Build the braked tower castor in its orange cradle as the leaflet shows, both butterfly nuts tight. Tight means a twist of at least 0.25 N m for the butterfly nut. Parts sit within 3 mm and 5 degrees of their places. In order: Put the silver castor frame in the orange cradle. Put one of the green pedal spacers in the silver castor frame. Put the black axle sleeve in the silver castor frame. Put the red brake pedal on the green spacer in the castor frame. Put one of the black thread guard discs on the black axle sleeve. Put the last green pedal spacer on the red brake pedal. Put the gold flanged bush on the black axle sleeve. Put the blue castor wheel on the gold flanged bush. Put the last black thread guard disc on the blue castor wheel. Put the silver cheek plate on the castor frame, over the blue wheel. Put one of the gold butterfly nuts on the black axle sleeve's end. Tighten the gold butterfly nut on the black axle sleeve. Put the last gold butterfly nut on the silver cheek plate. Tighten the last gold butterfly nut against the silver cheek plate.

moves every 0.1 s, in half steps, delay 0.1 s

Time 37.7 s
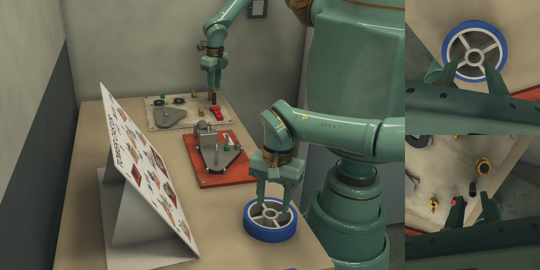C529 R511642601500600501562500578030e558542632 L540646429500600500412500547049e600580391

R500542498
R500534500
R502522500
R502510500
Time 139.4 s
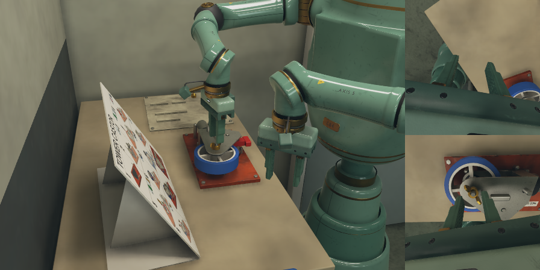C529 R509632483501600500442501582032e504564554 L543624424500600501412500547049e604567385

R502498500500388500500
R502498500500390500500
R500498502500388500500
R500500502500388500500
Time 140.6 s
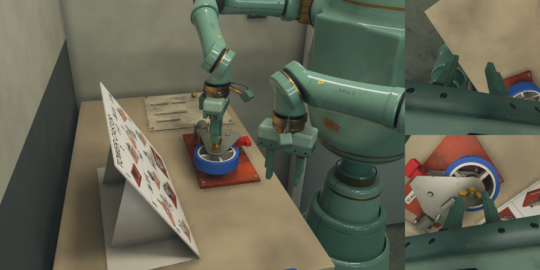C529 R509632483500600500484500401032e504552551 L543624424500600501412500547049e604567385

R500500500500390500500
R500500500502390500500
R500502500502392500500
R502514500500418500500
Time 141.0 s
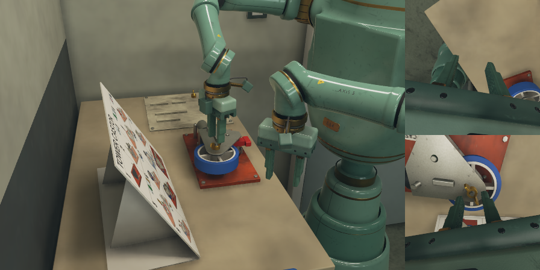C529 R509632483501600500568500427032e505548549 L543624424500600501412500547049e604567385

R500528500500446500500
R500532502500460500500
R500526500500466500500
R502516500500478500500
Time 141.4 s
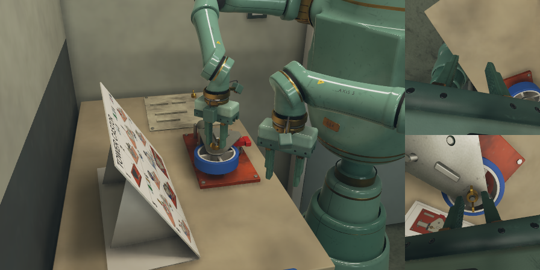C529 R509638483501600500588499452032e505549548 L542624424500600501412500547049e604567385

hold
hold
hold
R500498502500500500468
hold
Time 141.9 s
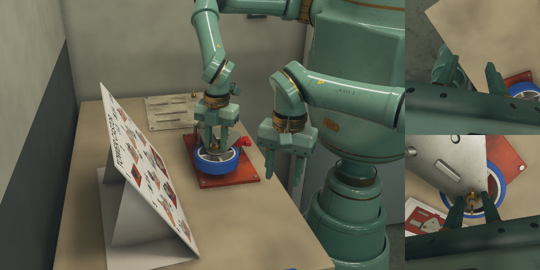C529 R509639483501600500591499458032e505550548 L543624424500600501412500547049e604567385

R502500502
hold
hold
R502500502500508500500
R502500502500544500500
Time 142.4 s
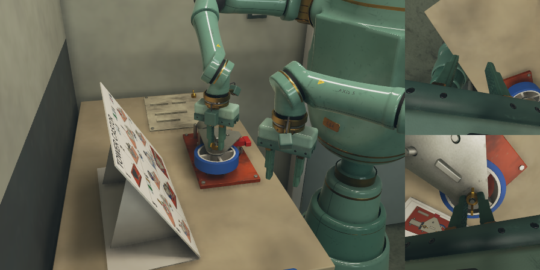C529 R509639483501600500590499457019e505550548 L543624424500600501412499547049e604567385

R502500502500584500500
R502500502500606500500
R502500502498610500500
R502500500498610500500
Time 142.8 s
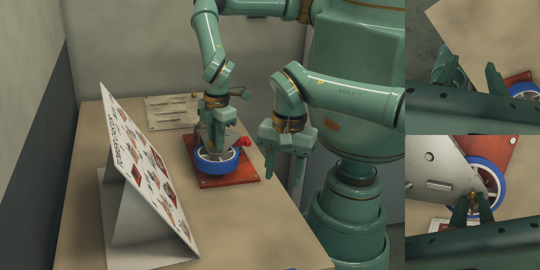C529 R509639484500600500550499413019e505552549 L542624424500600501412500547049e604567385

R502500500500608500500
R504500501498608498500e498526510
R504500501498608498500
R504500501498608498500
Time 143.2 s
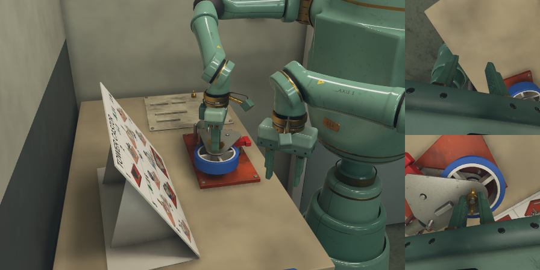C529 R509639484500600500473500404019e504556551 L542624424500600501412500547049e604567385

R504500499498608500500
R502500498500608500500
R502500498500606500500
R502500498498608500500
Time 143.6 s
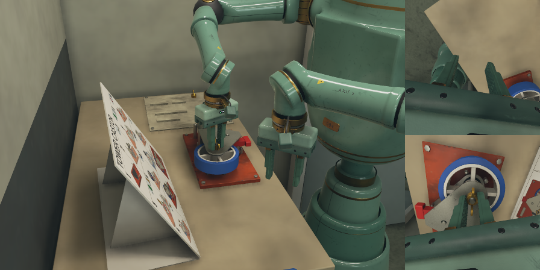C529 R509639484500600500412500453019e504561552 L542624424500600501412500547049e604567385

R503500496498608500500
R503500496498606500500
R503500496498608500500
R501500496498608500500
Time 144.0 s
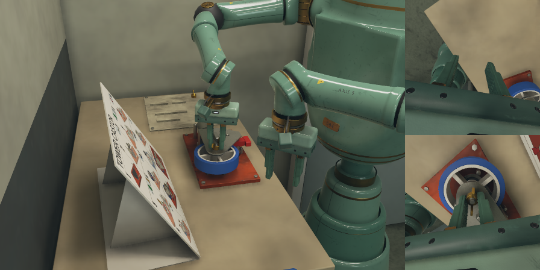C529 R510639484500600500404500529019e505565553 L542624424500600501412500547049e604567385

R501500496498608500500
R500500498498608500500
R500500498498608500500
R500500498498608500500
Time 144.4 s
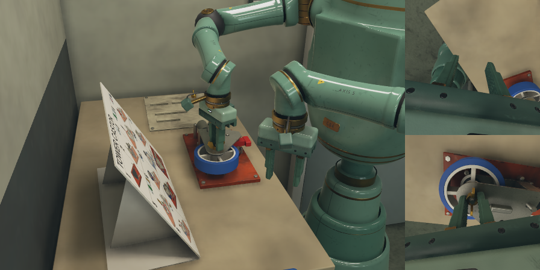C529 R510639484500600500464500593019e505572555 L543624424500600501412499547049e604567385

R500500498498604500500
R500500498498594500500
R500500498498578500500
R500500498498562500500
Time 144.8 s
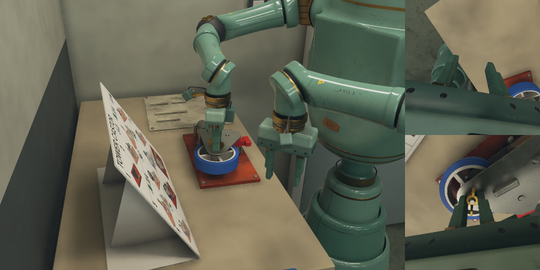C529 R510639484500600500525500597019e506576555 L543624424500600501412499547049e604567385

R500500498500548500500
R500500498500528498500
hold
hold
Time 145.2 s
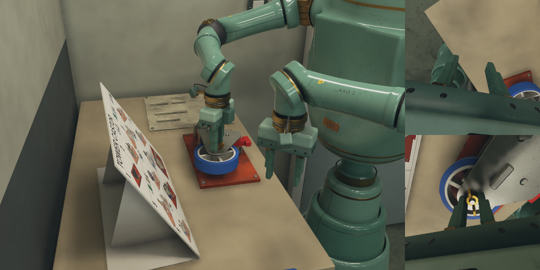C529 R510639484501600500551500586020e507578555 L543624424500600501412499547049e604567385

R500500500500534502500
R500500500500568500500
R502500498498580500500
R502500498500582500500
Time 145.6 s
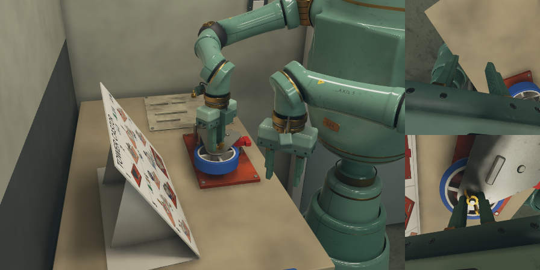C529 R509639484501600500575500566020e507580556 L543624424500600501412499547049e604567385

R500500500500582500500
R500500500500578500500e504512501
R500500502500550500500
R500500500500522500500
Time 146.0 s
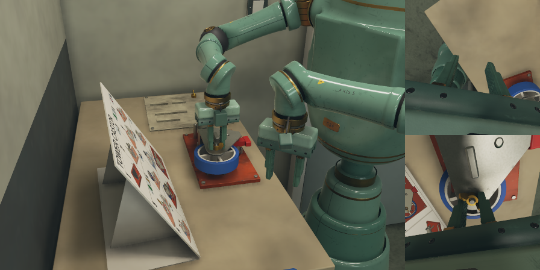C529 R509639484500600499599500517021e509584556 L543624424500600501412499547049e604567385

hold
hold
R500500500500504500514
R500500500500502500510
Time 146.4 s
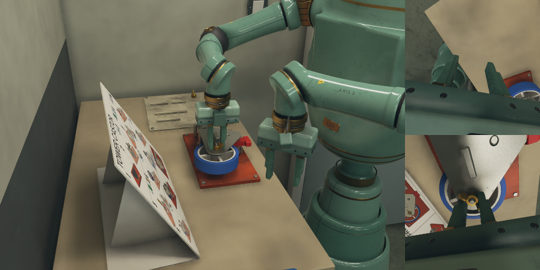C529 R510639484500600500599500514021e509584556 L543624424500600501412499547049e604567385

hold
hold
R502494500
R502478502500494500500
R501460506500484500500
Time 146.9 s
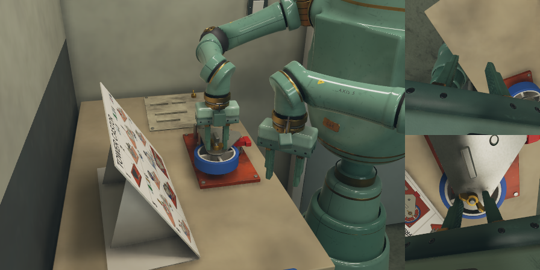C529 R510639484500600500599500513031e508583556 L543624424500600501412500547049e604567385

R498442524500466500500
R494432546500448500500
R492434570500438500500
R491446588500434500500
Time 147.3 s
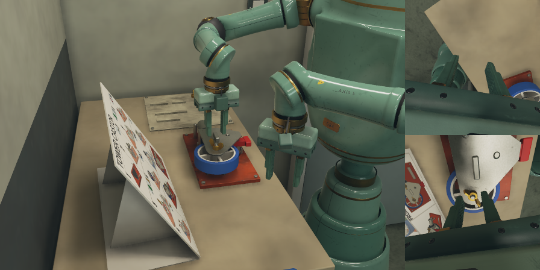C529 R509628488500600499593500536031e506576561 L543624424500600501412499547049e604567385

R488458599502432500500
R487468603502432500500
R487476605502430498500
R489482606502432498500
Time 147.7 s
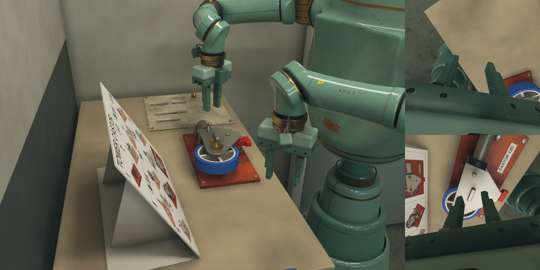C529 R506618508500600499566501575031e507566580 L542624424500600501412499547049e604567385

R488484608502432500500
R488488608502430500500
R486492607502430500500
R486496609502432500500
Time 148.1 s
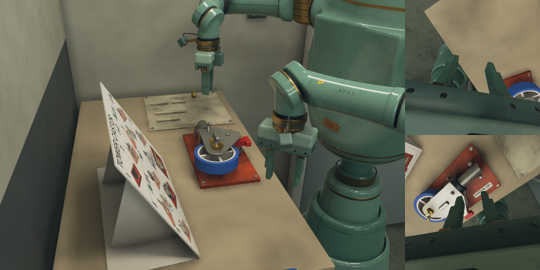C529 R503615530500600499521501598031e516560601 L543624424500600501412499547049e604567385

R486498607502434500500
R488502606502432498500
R486504607502432498500
R486506607502432500500
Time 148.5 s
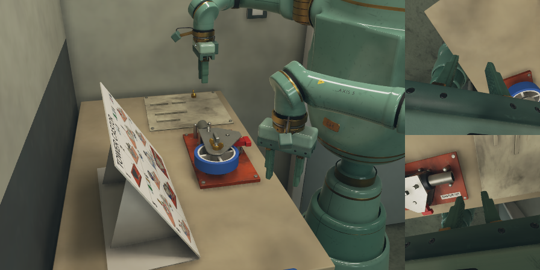C529 R500615553500600500471500596031e531558618 L543624424500600501412499547049e604567385

R488508606500432500500
R488512606500432500500
R487516605502430500500
R487518603502432500500
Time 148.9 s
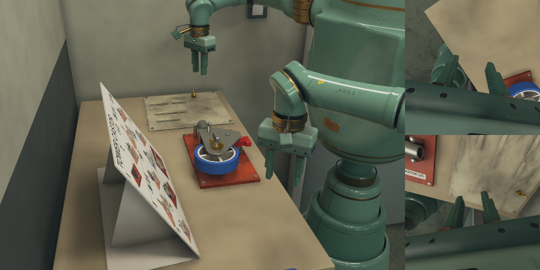C529 R497617578501600499425501566031e548556630 L543624424500600501412499547049e604567385

R487524603502432500500e545496520
R488530599500432500500e536500514
R488538597500430500500
R488546593502432500500
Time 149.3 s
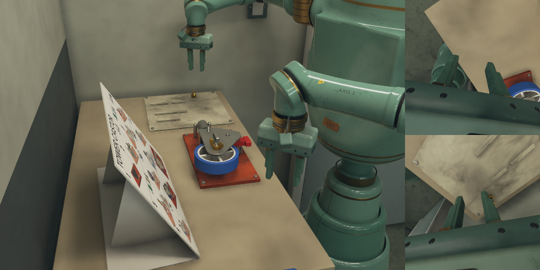C529 R494623600501600500402501521031e557555633 L543624424500600501412499547049e604567385

R490560585502432502500
R490570571500434502500
R494572550500440500500
R495568530502450500500
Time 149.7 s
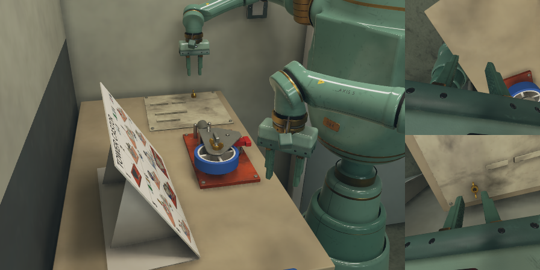C529 R492634615500600500402500478031e557555633 L543624424500600501412499547049e604567385

R498556514502464500500
R499540506502476500500
R500520500500488502500
hold
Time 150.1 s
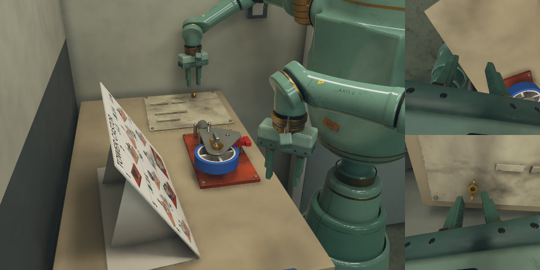C529 R491647620501600501413501450031e552556631 L543624424500600501412499547049e604567385

hold
hold
R500514500500500500503
R500530500
